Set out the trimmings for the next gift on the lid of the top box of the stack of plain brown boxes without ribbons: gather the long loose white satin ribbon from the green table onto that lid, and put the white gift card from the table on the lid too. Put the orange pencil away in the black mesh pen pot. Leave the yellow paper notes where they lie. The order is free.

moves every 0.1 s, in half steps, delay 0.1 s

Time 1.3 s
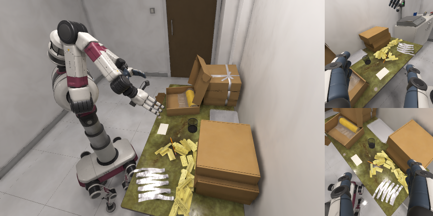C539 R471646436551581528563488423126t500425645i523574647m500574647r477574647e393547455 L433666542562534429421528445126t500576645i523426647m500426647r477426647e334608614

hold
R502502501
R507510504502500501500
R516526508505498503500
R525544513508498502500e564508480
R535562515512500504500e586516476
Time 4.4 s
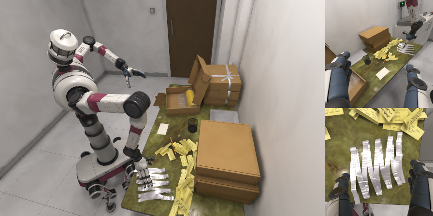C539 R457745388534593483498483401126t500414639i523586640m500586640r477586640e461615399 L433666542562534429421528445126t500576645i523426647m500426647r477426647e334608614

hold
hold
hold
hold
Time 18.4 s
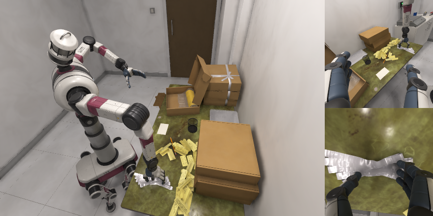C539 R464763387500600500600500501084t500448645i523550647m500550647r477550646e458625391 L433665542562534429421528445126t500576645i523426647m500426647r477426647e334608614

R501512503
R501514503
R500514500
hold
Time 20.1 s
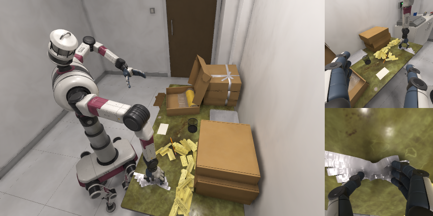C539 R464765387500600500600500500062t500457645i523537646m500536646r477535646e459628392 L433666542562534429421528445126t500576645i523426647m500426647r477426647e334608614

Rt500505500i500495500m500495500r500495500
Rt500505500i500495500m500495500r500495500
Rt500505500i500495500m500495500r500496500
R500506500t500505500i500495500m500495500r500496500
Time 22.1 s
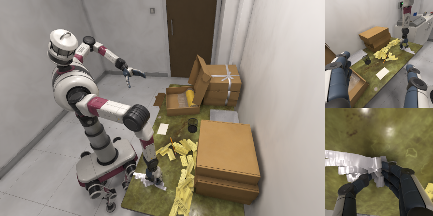C539 R464765388500600500600500500012t500480644i523511646m500510646r477512646e458628391 L433666542562534429421528445126t500576645i523426647m500426647r477426647e334608614

Rt500503501i500496501m500496501r500496501
R500506500t500503501i500496501m500496501r500496501
Rt500503501i500495500m500495500r500496500
R498506499t500504501i500495500m500495500r500495500
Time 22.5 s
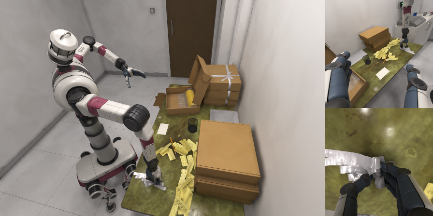C539 R464765388500600500600500500004t500483645i523505647m500505647r477507647e458628391 L433665542562534429421528445126t500576645i523426647m500426647r477426647e334608614

R499504497t500504500i500495500m500495500r500495500
Rt500504500i500496500r500495500
R501506498t500501500i500499500m500498499r500499500
Rt500507497i500497498m500495497r500497498
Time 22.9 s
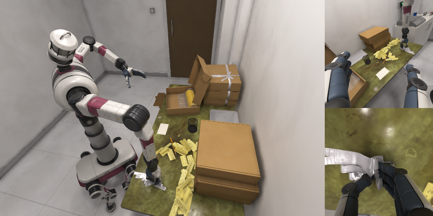C539 R464765388500600500600500500001t500484645i523501647m500503648r477502647e458628391 L433666542562534429421528445126t500576645i523426647m500426647r477426647e334608614

Rt500513495i500494497m500492496r500495497
Rt500516493i500493496m500489495r500493496
R498504499r500494497
hold
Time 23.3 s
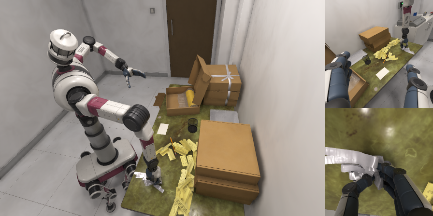C539 R464765388500600500600500500000t500487644i523496644m500504647r477499644e458628391 L433665542562534429421528445126t500576645i523426647m500426647r477426647e334608614

Rr500497499
Ri500499500
hold
hold
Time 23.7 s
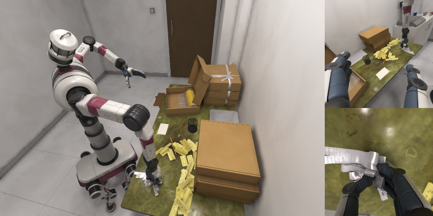C539 R464765388500600500600500500000t500487644i523495643m500505648r477498644e459628392 L433665542562534429421528445126t500576645i523426647m500426647r477426647e334608614

hold
R501492498
R501476498
R503452499501500498500
R502428501502500496500
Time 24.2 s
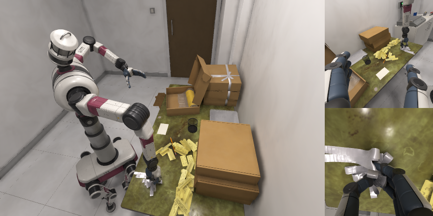C539 R464758387501600501600499500000t500491643i523494643m500507649r477496644e458622391 L433666542562534429421528445126t500576645i523426647m500426647r477426647e334608614

R505406503500500491500t500510496
R510390503500500487500
R513378502499500484500i500499500
R514374503501500480500
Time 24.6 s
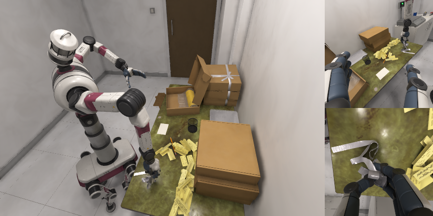C539 R466734388511599501599489501000t500492643i523494643m500508649r477496644e455600394 L433666542562534429421528445126t500576645i523426647m500426647r477426647e334608614

R515372501501500480500m500484493r500499500
R515372501501500480500
R515372501501500480500
R514374503502500479500
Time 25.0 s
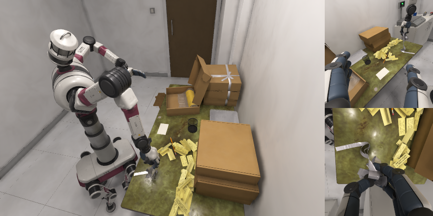C539 R470711388524597502597476500000t500492642i523494643m500508649r477496644e441576395 L433666542562534429421528445126t500576645i523426647m500426647r477426647e334608614

R514380503501500480500t500509496
R513388502500500482500e397426486
R513408500501500485500e420442507
R512430499501500489500e453458530
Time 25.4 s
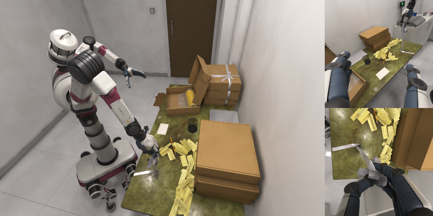C539 R473686389538592503592462500000t500493642i523494643m500508650r477495644e421560394 L433665542562534429421528445126t500576645i523426647m500426647r477426647e334608614

R508446502500500491500e470466541
R506450501500500491500e480470553
R504450500502500492500e490472569
R505440503502500492500e492472588
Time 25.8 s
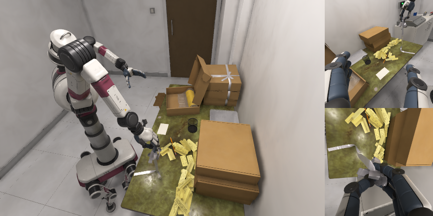C539 R474676389543590503590457500000t500493642i523494643m500508650r477495644e416553405 L433665542562534429421528445126t500576645i523426647m500426647r477426647e334608614

R510428503501500489500r500499500e487474601
R510434503501500489500e492484592
R506454501500500491500e501494570
R504476500i500499500r500499499e503498539
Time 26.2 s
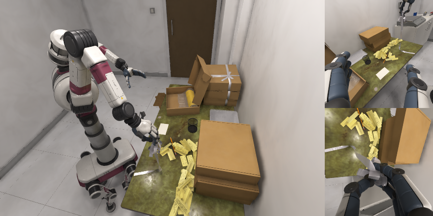C539 R476663390549587504587451500000t500493642i523494643m500508650r477495644e414549424 L433665542562534429421528445126t500576645i523426647m500426647r477426647e334608614

Re502500514
hold
hold
hold
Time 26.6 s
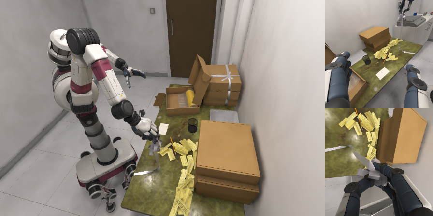C539 R476662389550587504587450500000t500493642i523493643m500508650r477494643e415549426 L433666542562534429421528445126t500576645i523426647m500426647r477426647e334608614

hold
hold
hold
hold
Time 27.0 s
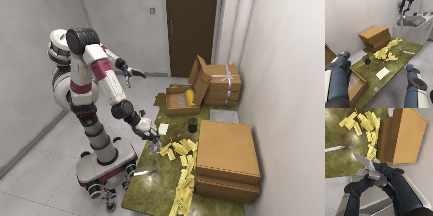C539 R476662389550587504587450500000t500493642i523493643m500508650r477494643e415549426 L433666542562534429421528445126t500576645i523426647m500426647r477426647e334608614

hold
hold
hold
hold
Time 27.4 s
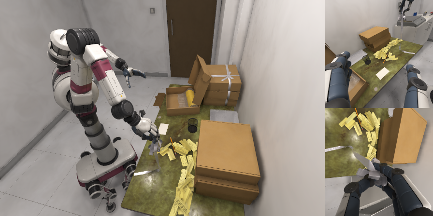C539 R476662389550587504587450500000t500493642i523493643m500508650r477494643e415549425 L433666542562534429421528445126t500576645i523426647m500426647r477426647e334608614

hold
R504494500501500498500e504502509
R509488500503500499500e511504519
R518478500505498498500e516508530
R529468501506496496500e521512538
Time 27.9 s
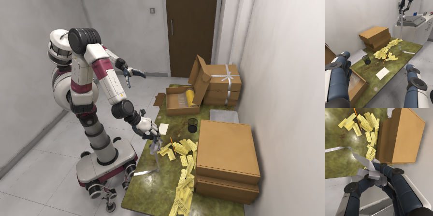C539 R478659389550586506586450499000t500493642i523493643m500508650r477494643e417550429 L433666542562534429421528445126t500576645i523426647m500426647r477426647e334608614

R538454504510494494500e526516542
R546442503513492493500e527516536
R552426504514492489500e513508518
R555412503516494486500e505504512
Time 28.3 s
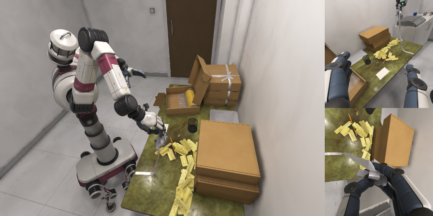C539 R489645391555582517583444499000t500493642i523493643m500508650r477494643e421553436 L433666542562534429421528445126t500576645i523426647m500426647r477426647e334608614

R550392503518494478500e495500511
R544378502516496472500e487496509
R539370502514498467500e484494514
R538368504513500464500e479490510
